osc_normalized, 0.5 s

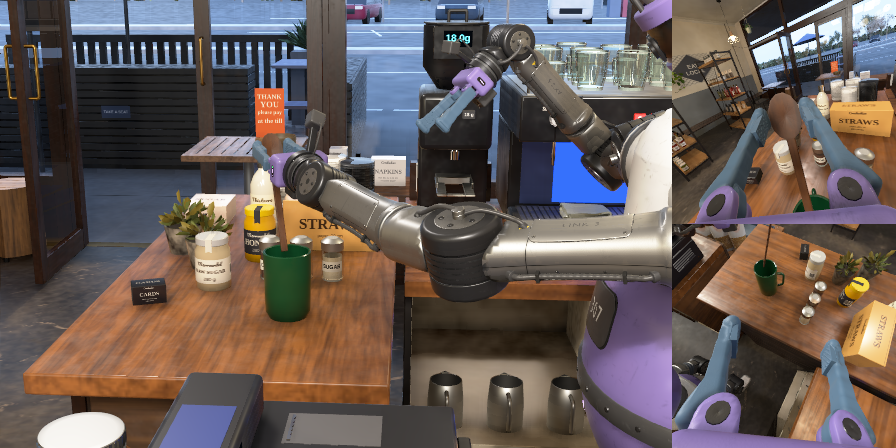R 382 -452 304, 66 31 -68, 28 -95 -17, 100. L 650 -280 285, 49 -86 12, -87 -50 0, 38. Camera 434 1144 550, 8 -96 -26, -100 -8 0

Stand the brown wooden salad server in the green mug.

[0.000, 0.000, 0.000, 0.000, 0.000, 0.000, -1.00, 0.007, -0.014, -0.434, 0.104, 0.048, 0.000, 0.34]
